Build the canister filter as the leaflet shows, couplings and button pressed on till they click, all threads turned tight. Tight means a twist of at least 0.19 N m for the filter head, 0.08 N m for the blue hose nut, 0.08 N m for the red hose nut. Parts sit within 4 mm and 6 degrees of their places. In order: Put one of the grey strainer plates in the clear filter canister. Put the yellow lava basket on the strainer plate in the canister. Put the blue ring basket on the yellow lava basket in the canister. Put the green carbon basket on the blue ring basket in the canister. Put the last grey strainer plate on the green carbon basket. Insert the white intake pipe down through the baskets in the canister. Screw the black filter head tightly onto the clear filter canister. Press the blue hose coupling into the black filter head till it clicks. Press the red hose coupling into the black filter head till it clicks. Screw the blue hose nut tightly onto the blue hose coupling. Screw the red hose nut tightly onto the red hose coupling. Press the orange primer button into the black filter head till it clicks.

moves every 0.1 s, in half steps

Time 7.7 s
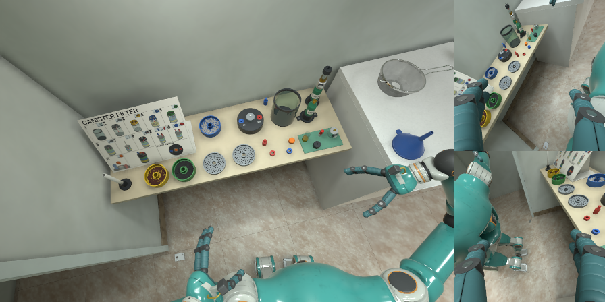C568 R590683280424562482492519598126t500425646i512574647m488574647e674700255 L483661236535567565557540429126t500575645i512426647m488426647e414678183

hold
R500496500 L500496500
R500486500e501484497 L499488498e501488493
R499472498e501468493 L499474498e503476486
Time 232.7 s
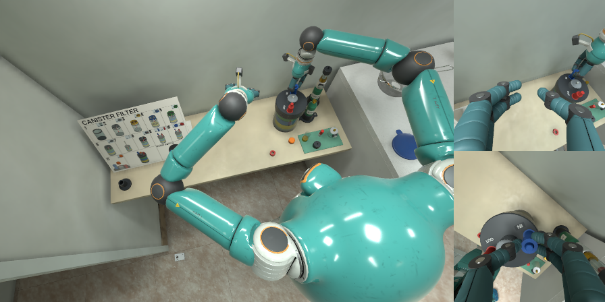C568 R556692394499600500565500576014t500482644i512511645m488515645e622634358 L500657366513567573599499483025t500522645i512480646m488480647e443652279

R503516497499568498500
R503516497497562499500e502498499
R503514497497540499500
hold
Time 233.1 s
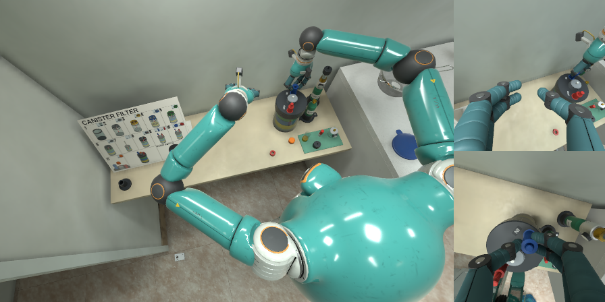C568 R556692394500600501588500547014t500482644i512511645m488515645e622633358 L500657366513567573599499483025t500522645i512480646m488480647e443652279

hold
hold
R502504495t500510496i500494498m500491497
R502494495t500500499i500499500m500499500
R502492495498500501500t500499500i500501500m500501500
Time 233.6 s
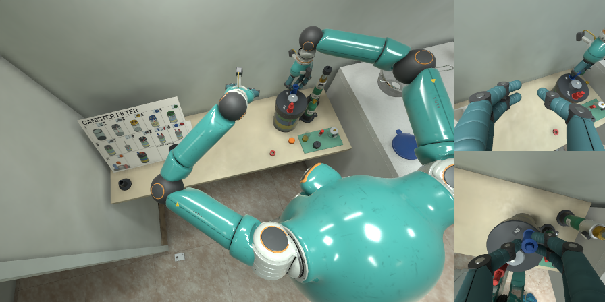C568 R556692394501600500588499547016t500481644i512512645m488516646e622633358 L500657366513567573599499483025t500522645i512480646m488480647e443652279

R500494496t500498500i500502500m500502500
Rt500497500i500504500m500503500
hold
Rt500499500i500501499m500502499
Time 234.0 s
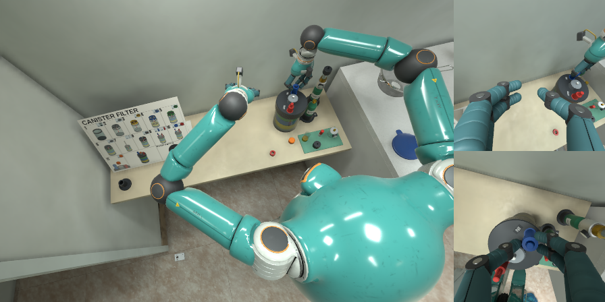C568 R557691393500600500588500547023t500477645i512517646m488519646e622632358 L500656366513566574599499484025t500522645i512480646m488480647e443652279

Rt500501500
Rm500501500
hold
R499490498t500498501i500506500m500503501 L490502497
R497468497500498500500t500497501i500508501m500503501 L475502491
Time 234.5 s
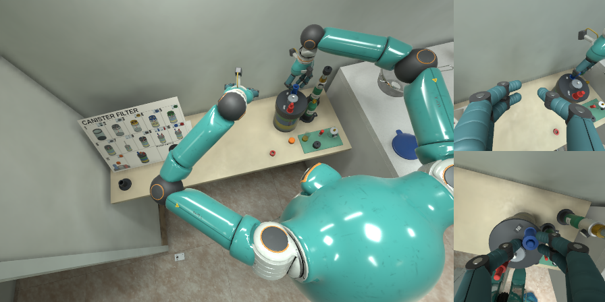C568 R556690393500600500588500547026t500477645i512519645m488521646e622632358 L499657366513567573599499483025t500522645i512480646m488480647e443652278

R485456484500476500500i500509501m500503501 L460500486
R467464461502440499500t500498500i500504501m500502500 L448500482
R453476443502412499500m500502500 L448502482
R448478435500398500500t500499500i500499500e470488495 L457500485
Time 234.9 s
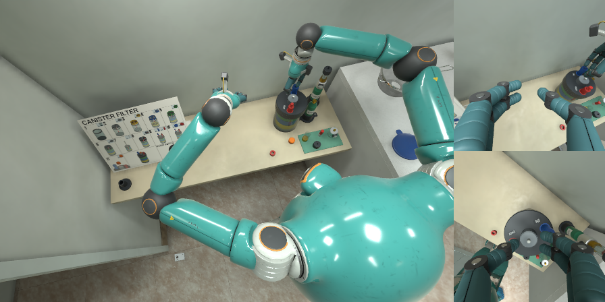C568 R549682384500600500556500583032t500475645i512525646m488524646e619629358 L488657362513566574599499483025t500522645i512480646m488480647e438652269

R449488432499394498500i500499500e468490496 L473500492
R453506431500394500500e471502497
R462532431500396500500 L498504501
R468542435500394500500
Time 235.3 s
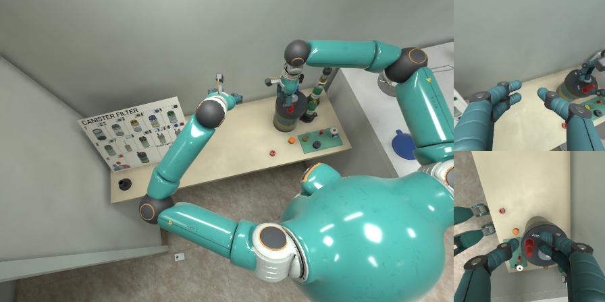C568 R539684369500600501480499598032t500475645i512525646m488524647e613629357 L486656361513566574599499484025t500522645i512480646m488480647e437651266

R478560440499396498500
R482568445500396500500
R486572450498396501500e493538503
R492574454498394501500e492538501
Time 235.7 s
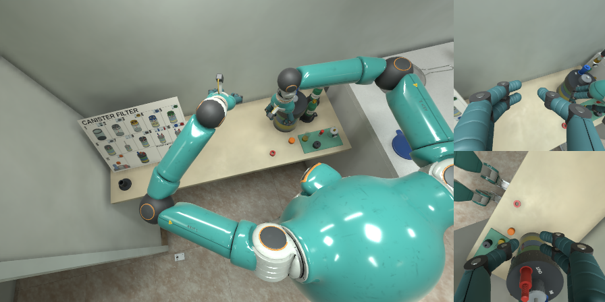C568 R536699357500600500417500555032t500475645i512525646m488524647e610638357 L486657361513567574599499484025t500522645i512480646m488480647e437652266

R495576457500394500500e492540501
R495578457500394500500e491542499
R495580457500394500500e488544498
R494574457500396500500e488540496
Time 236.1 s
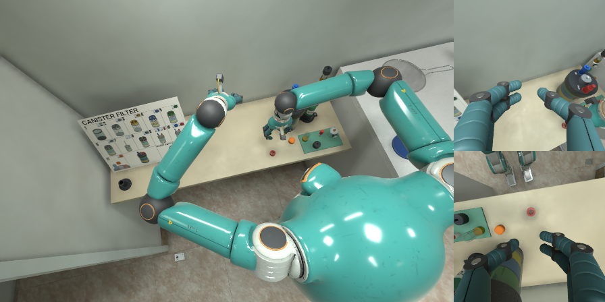C568 R535716348500600500402500479032t500475645i512525646m488524647e608647357 L486656361513567574599499484025t500522645i512480646m488480647e437652266

R494574459500398500500e487540494
R496570463500404500500e487536494
R496558469501420502500e489528494
R498546475500440500500
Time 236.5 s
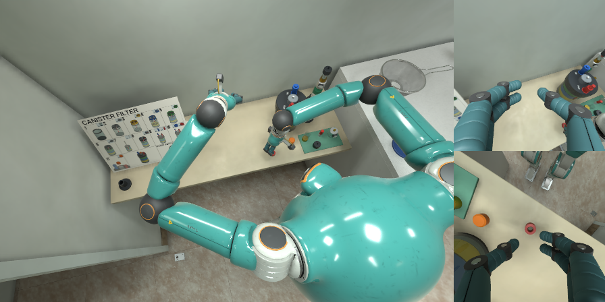C568 R534730340500600500435500424032t500475645i512525646m488524647e605654356 L486656361513567574599499484025t500522645i512480646m488480647e437652266

R498526486500462500500
R500512494
R500502500500496500500
hold
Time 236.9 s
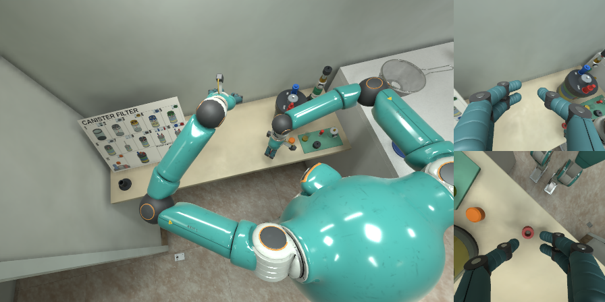C568 R534732339500600500445500417032t500475645i512525646m488524647e604656355 L486657361513567574599499484025t500522645i512480646m488480647e437652266

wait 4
R503520501
R503538503
R503542501
R501536502
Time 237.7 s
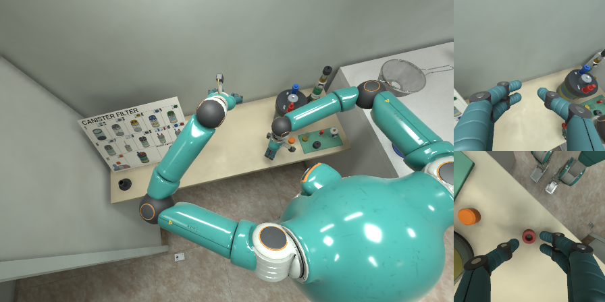C568 R534739339500600500444500417032t500475645i512525646m488524647e604660355 L486657361513567573599499484025t500522645i512480646m488480647e437652266

R502528499
R500520500
R500510500
R500504500
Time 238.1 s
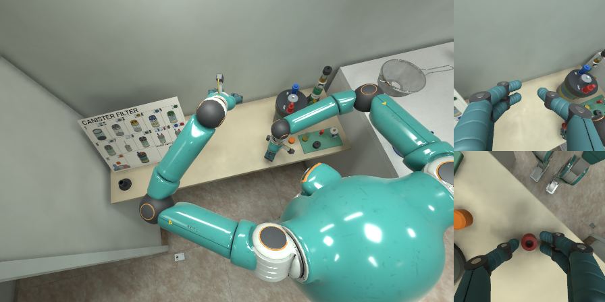C568 R534743339500600500445500417032t500475645i512525646m488524647e604663354 L486657361513567574599499484025t500522645i512480646m488480647e437652266

hold
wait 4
R500502500t500505500i500496500m500495500
R500504500
Ri500496500m500495500
